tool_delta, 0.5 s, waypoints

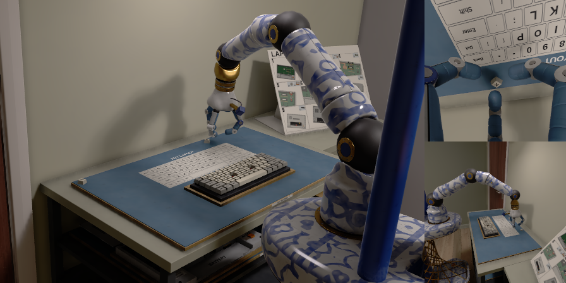R 52 575 1577, -6 99 11, -100 -5 -8, 37, tips 0 -27 133, 23 13 133, -23 13 133. Base. Camera 635, 2 36 93, 100 -6 0

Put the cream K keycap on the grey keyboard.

R458521535500494521499t500500500i500500500m500500500 B500500500
